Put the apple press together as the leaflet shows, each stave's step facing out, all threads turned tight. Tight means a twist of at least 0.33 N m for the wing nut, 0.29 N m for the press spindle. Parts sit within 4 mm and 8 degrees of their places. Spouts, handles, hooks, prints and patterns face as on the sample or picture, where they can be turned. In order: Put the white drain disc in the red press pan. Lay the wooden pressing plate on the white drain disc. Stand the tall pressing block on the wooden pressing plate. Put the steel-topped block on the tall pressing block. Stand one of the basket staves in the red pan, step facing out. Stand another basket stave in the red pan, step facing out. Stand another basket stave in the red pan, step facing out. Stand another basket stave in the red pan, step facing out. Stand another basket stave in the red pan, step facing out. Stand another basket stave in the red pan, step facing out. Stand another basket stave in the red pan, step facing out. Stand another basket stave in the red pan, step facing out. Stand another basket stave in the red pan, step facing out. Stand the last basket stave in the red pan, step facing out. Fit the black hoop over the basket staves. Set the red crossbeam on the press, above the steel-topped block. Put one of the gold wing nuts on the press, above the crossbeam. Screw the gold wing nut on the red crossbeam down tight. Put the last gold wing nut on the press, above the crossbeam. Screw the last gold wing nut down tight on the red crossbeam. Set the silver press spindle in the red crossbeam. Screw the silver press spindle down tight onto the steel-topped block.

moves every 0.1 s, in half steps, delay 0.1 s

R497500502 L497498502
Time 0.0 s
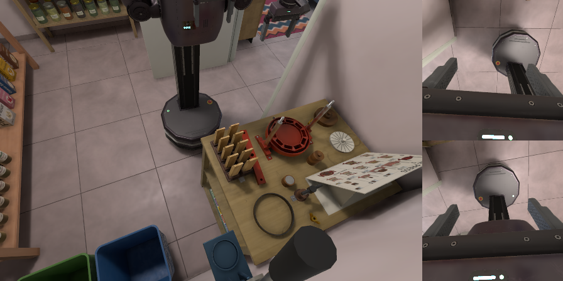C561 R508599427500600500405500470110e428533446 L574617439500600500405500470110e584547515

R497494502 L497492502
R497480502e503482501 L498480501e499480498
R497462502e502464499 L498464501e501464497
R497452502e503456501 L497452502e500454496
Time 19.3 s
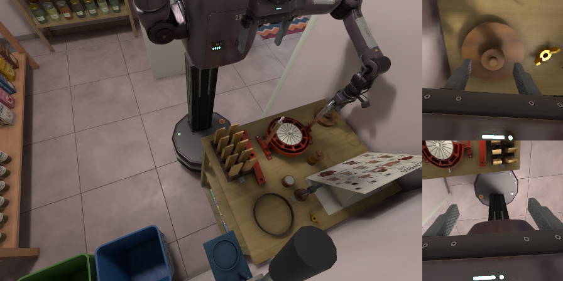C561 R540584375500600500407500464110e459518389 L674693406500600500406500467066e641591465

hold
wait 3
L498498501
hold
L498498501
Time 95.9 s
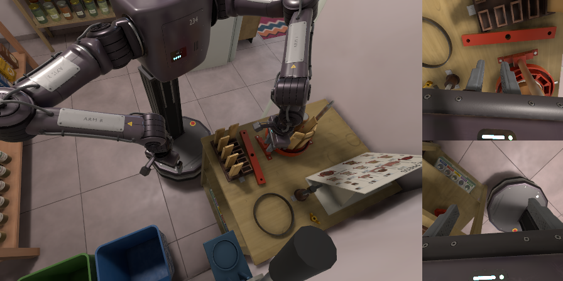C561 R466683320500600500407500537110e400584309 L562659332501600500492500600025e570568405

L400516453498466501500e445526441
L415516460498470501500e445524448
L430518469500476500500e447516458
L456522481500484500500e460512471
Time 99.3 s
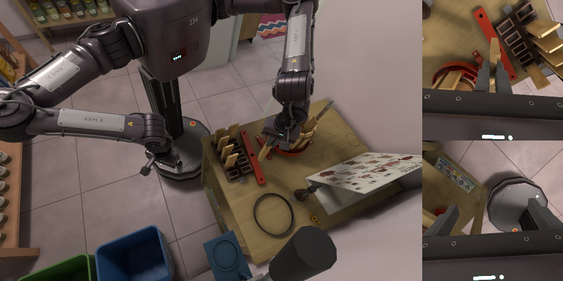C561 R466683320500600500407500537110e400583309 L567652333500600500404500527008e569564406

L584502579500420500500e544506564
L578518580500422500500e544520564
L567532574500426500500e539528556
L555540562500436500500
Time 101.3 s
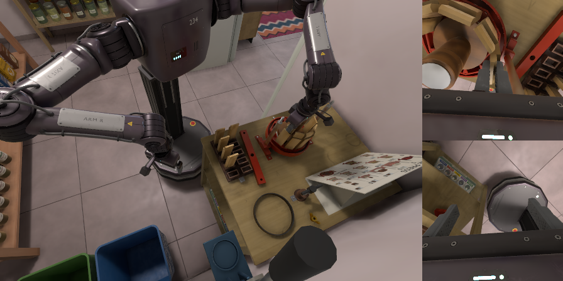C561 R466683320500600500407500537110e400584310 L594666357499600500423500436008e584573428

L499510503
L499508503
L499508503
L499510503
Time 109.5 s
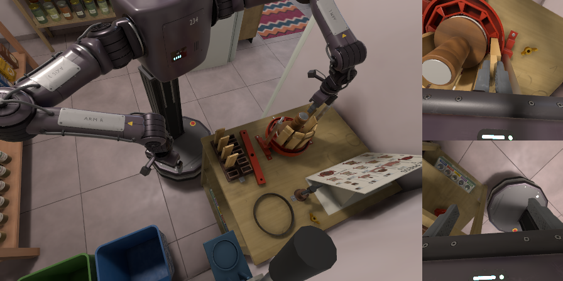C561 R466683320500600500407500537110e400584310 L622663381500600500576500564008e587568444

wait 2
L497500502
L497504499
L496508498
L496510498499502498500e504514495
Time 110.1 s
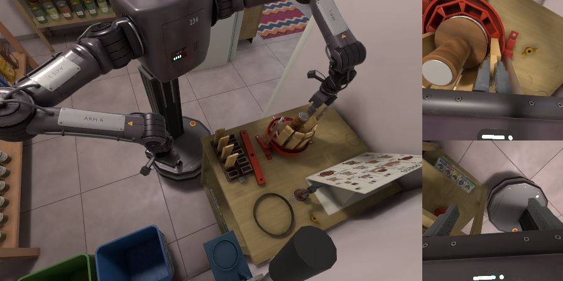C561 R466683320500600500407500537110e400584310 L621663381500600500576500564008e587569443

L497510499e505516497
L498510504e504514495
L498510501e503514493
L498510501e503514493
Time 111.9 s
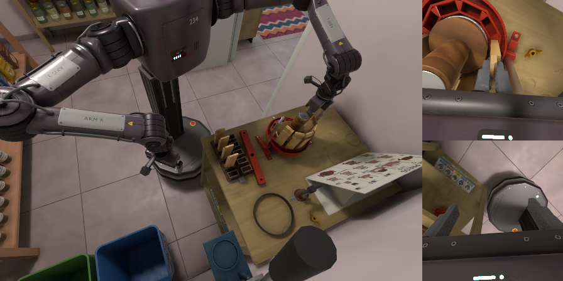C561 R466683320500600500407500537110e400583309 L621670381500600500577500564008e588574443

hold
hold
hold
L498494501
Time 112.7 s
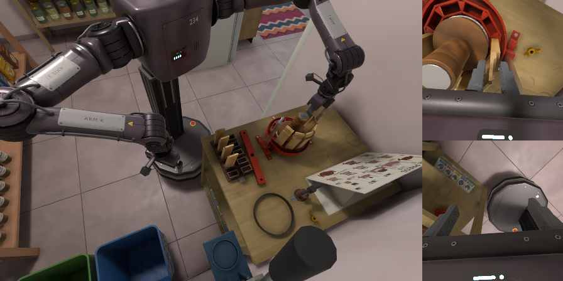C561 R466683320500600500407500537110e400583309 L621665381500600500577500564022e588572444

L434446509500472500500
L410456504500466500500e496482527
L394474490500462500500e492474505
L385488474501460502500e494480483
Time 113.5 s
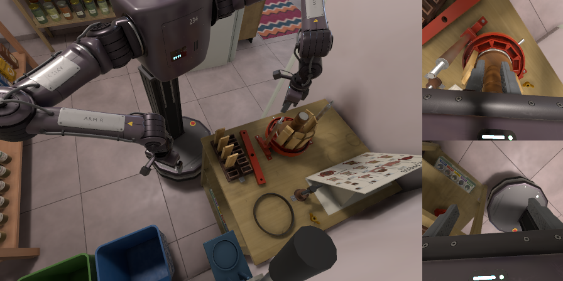C561 R466683320500600500407500537110e400583309 L583653374500600500537500593025e585563446

L389514458498460501500e489510428
L391516456498460501500e478496422
L392518455500460500500e469492415
L392518455500458500500e465502413
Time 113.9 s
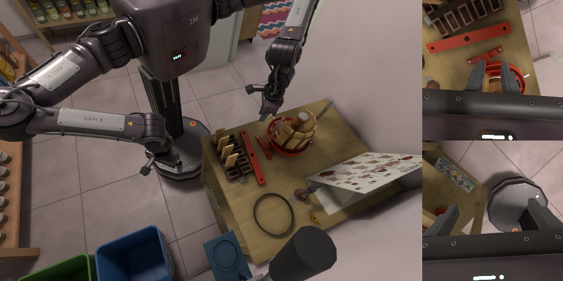C561 R466683320500600500407500537110e400583309 L562656365500600500511500599025e582563431

L392522455499458503500
L396522458499460503500
L411522465498466501500
L429524472498472501500
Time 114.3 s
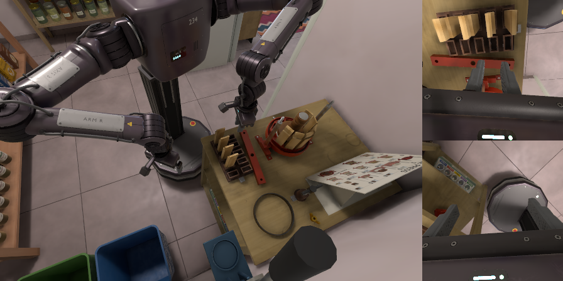C561 R466683320500600500407500537110e400583309 L535661354500600500477500597025e574566412

L459526484500482500500
L485522495
L498512501498498501500
hold
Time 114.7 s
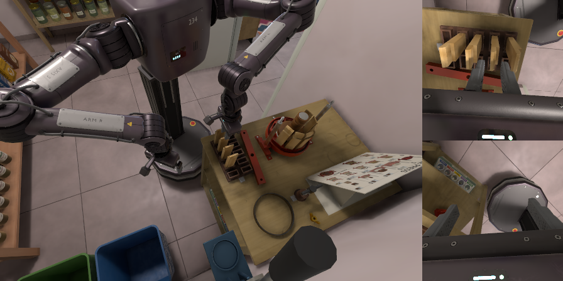C561 R466683320500600500407500537110e400583309 L525666349500600500463500593025e569571403

hold
hold
L500520504
L503542505e495518489
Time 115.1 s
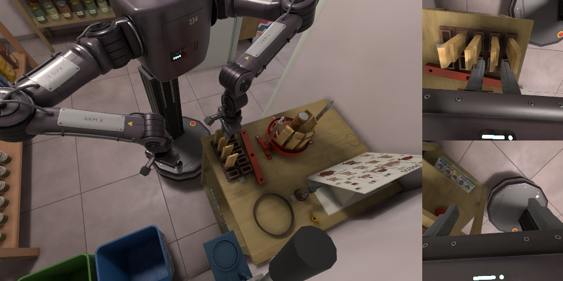C561 R466683320500600500407500537110e400583309 L525667349499600500463500593025e569571403

L503548505502500499500
L502540503499500498475
L502524503
L499508503500500500500
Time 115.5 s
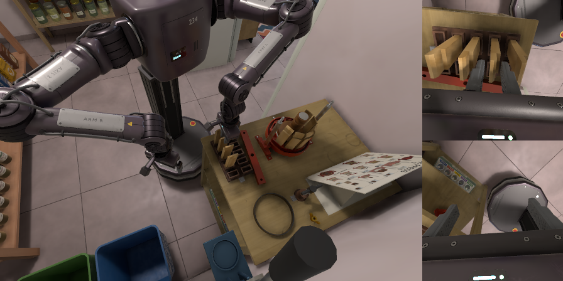C561 R466683320500600500407500537110e400583309 L525676349500600500463500593025e568575401

hold
hold
hold
hold
hold
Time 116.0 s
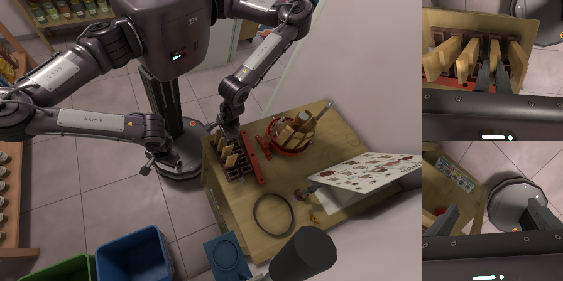C561 R466683320500600500407500537110e400583309 L525678349500600500463500593008e568576400

hold
hold
L500500504
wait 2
L502500503
hold
L502496503
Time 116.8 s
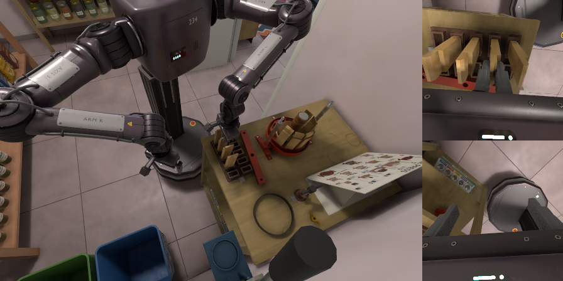C561 R466683320500600500407500537110e400583309 L525678350500600500463500593008e568576401

L500480504
L499460503
L502450503
L510446508
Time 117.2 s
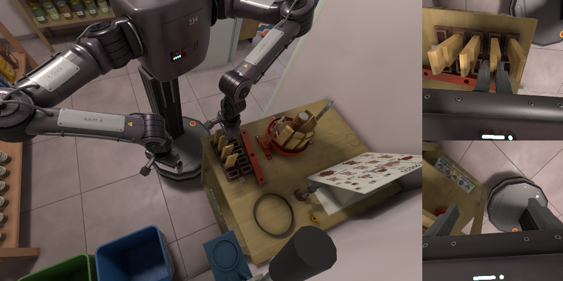C561 R466683320500600500407500537110e400583309 L526672350500600500463500593008e569574402

L535450518500504500500
L565456530500508500500
L587464539500514500500e537472569
L600470545500520500500e536470577
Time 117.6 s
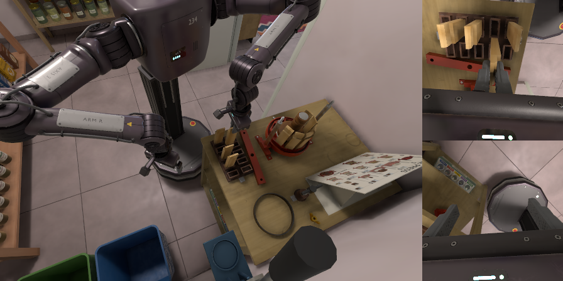C561 R466683320500600500407500537110e400583309 L535662354500600500467500594008e573568410

L604476547500522500500
L604480547500524500500
L604484547500524500500
L604484547502522499500
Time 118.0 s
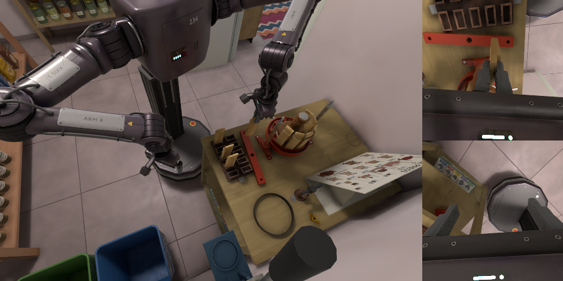C561 R466683320500600500407500537110e400583309 L559657364500600499484501599008e581563428

L607484547502522499500e511492562
L605486548500522500500e506492558
L604486547499522498500
L604486547499522498500
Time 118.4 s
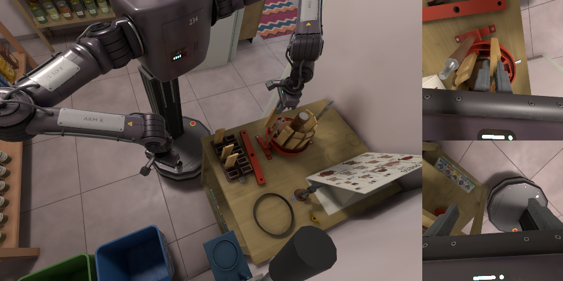C561 R466683320500600500407500537110e400583309 L582654374499600500500500600008e585562443

L604492547500522500500
L603502548502522499500
L588518540501522497500e504508509
L568532532499518498500e504510500
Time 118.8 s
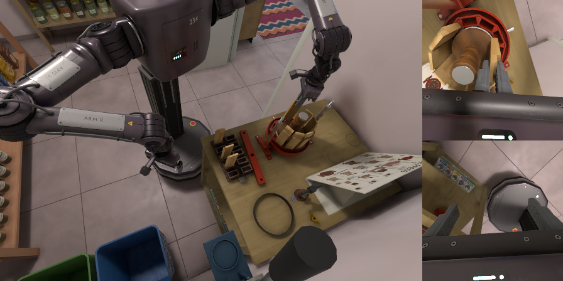C561 R466683320500600500407500537110e400583309 L605654384500600500517500599008e586564452

L538538518500512500500e508522495
L512536507e510530493
L499522503499502498500e507520496
Le502508496
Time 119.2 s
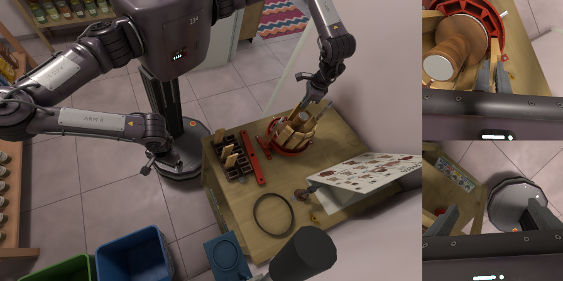C561 R466683320500600500407500537110e400583309 L613662387499600500524500597008e587568453

hold
hold
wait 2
L498498501
L497498499
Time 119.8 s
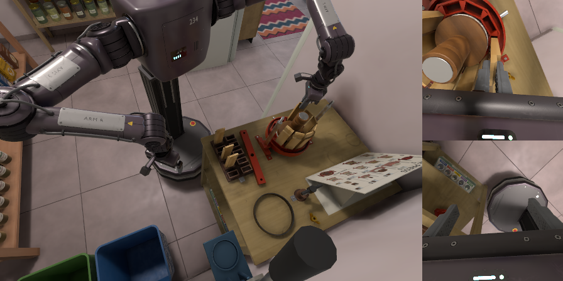C561 R466683320500600500407500537110e400583309 L612662387500600499525501597008e587569453

hold
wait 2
L497500502
L497504502502500499500
L497508502
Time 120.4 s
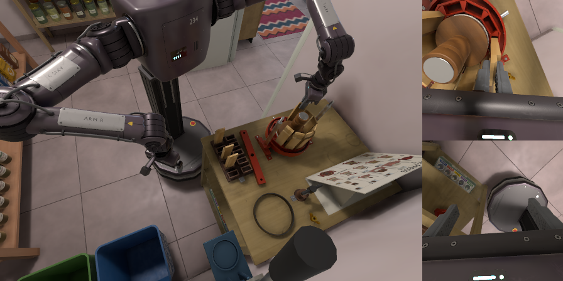C561 R466683320500600500407500537110e400583309 L612662386500600499525501597008e587569453

L497510502
L497510502
L499510503
L499510503
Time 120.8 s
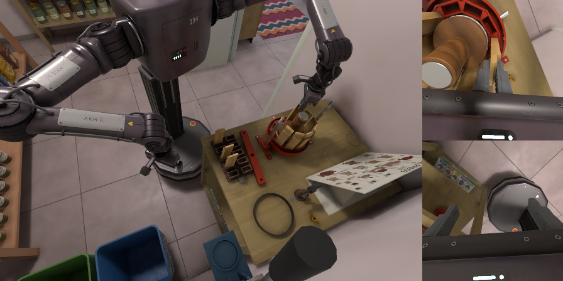C561 R466683320500600500407500537110e400583309 L612665387500600500525500597008e588569453

L498508501
L498508501
L498508501
L498510501e504516495
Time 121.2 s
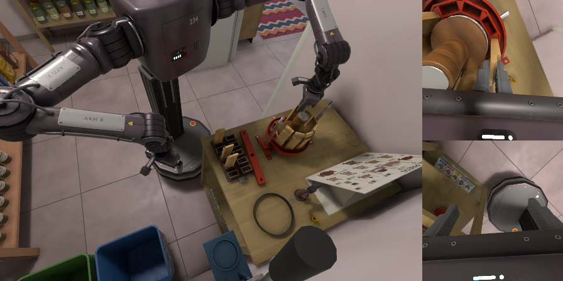C561 R466683320500600500407500537110e400583309 L612667387500600500525500597008e588571452

L498510501e505520497
L499510503
hold
hold
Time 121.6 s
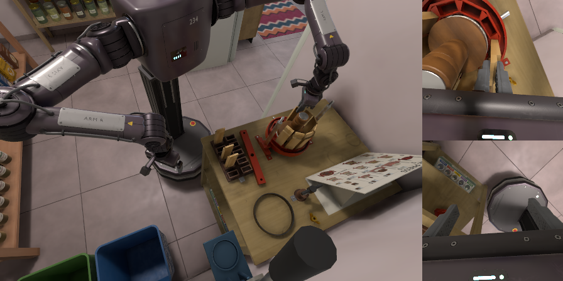C561 R466683320500600500407500537110e400583309 L612669387500600500525500597008e589573452

hold
L498498501
hold
hold
L499498503
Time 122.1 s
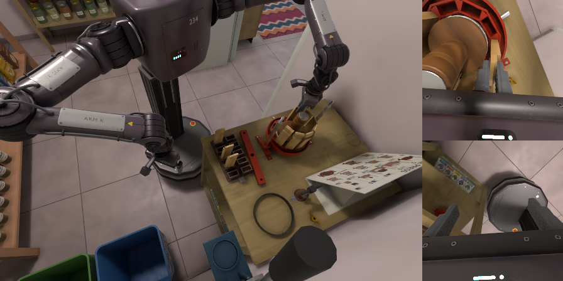C561 R466683320500600500407500537110e400583309 L612669386500600500525500597008e589573452

L499498503500500500514
L498500501
hold
hold
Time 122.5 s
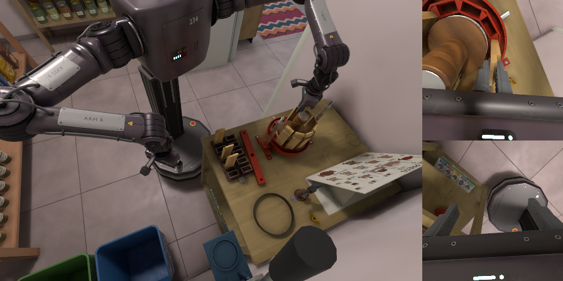C561 R466683320500600500407500537110e400583309 L612669387500600500525499597008e589573452

hold
hold
L499498503
L499486503
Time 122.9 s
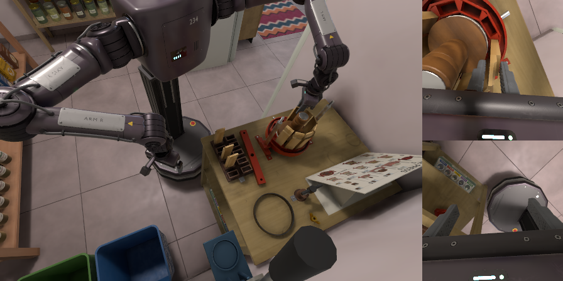C561 R466683320500600500407500537110e400583309 L612670386500600500525499597022e589573452

L497466502
L491458501
L484464498500498500503
L464474492500492500500
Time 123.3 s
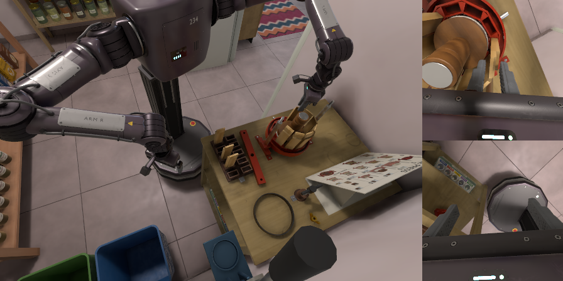C561 R466683320500600500407500537110e400583309 L611663386500600500524500597022e588571453

L438482485500488500500
L415488479500484500500
L399492473500482500500e498492478
L392496473500480500500e497492466
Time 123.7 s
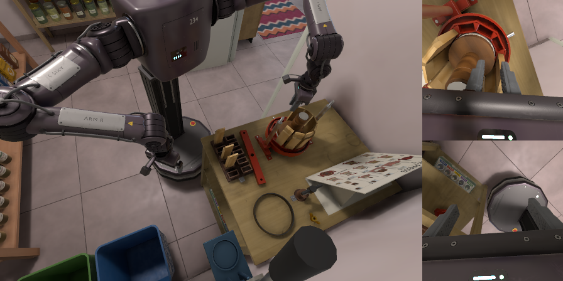C561 R466683320500600500407500537110e400583309 L596660382500600500514500599025e588570454

L392496473500478500500e498494463
L392496470498478501500e493486452
L392498470499480503500e487478444
L393498471501480502500e486484438
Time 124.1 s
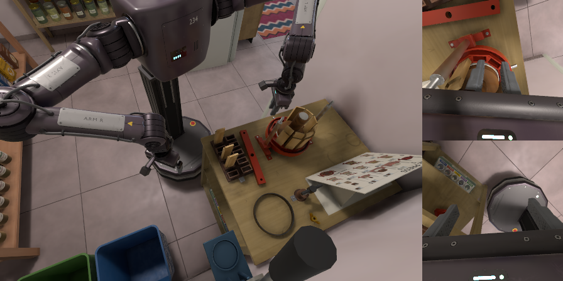C561 R466683320500600500407500537110e400583309 L573659376501600500499500600025e587568446

L393498471500480500500e485494433
L392498470498478501500e481500427
L393500467498478501500e470486421
L396502465498480501500e458480417
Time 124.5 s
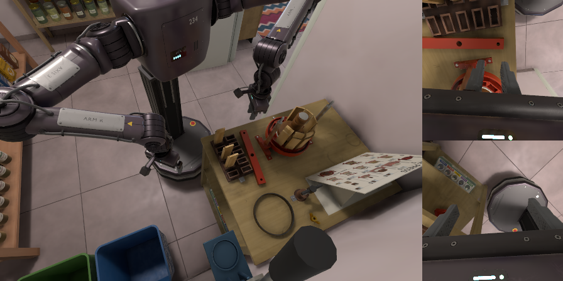C561 R466683320500600500407500537110e400583309 L549659368500600500483500599025e583565432

L396502465500480500500e457494416
L403510472501480502500e459508422
L416522481499482503500
L441530490498486501500
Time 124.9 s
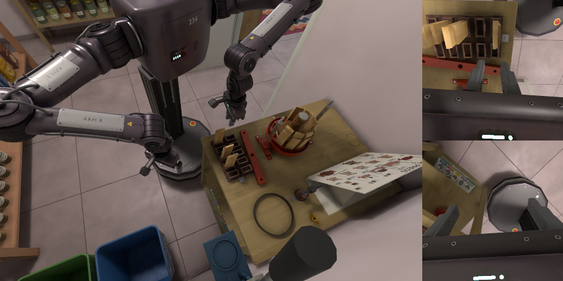C561 R466683320500600500407500537110e400583309 L527661361500600501468500595025e574563413

L472534497498492501500
L491524501
L498510504
L500502504500500500500
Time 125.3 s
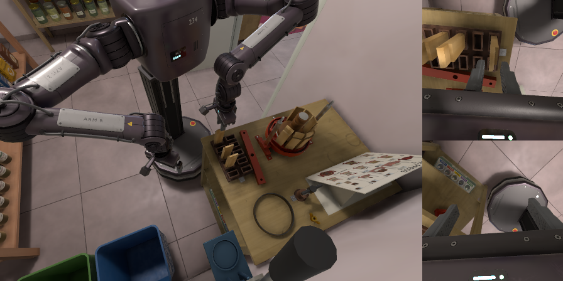C561 R466683320500600500407500537110e400583309 L521667360500600500464500593025e571568406

hold
L499498503
hold
hold
L502498503
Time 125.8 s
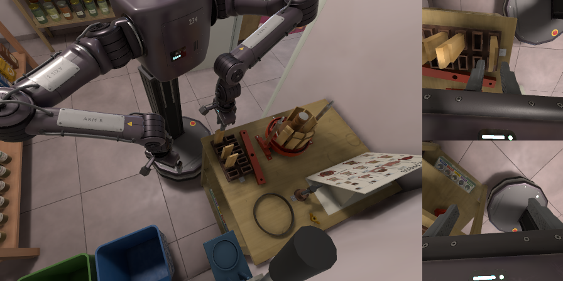C561 R466683320500600500407500537110e400583309 L521667360500600500464500593025e570568406

hold
hold
L499502503
L501520502500498500500
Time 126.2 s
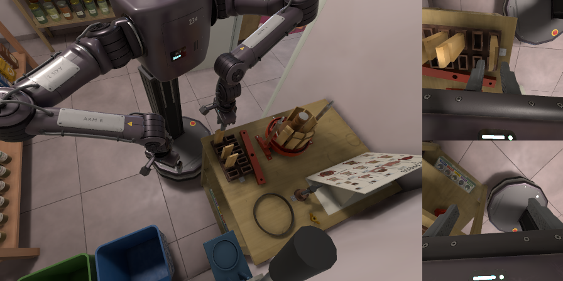C561 R466683320500600500407500537110e400583309 L521667360500600500464500593025e571568406

L504540502
L503546501499498498500
L501540502499500498475
L499524503
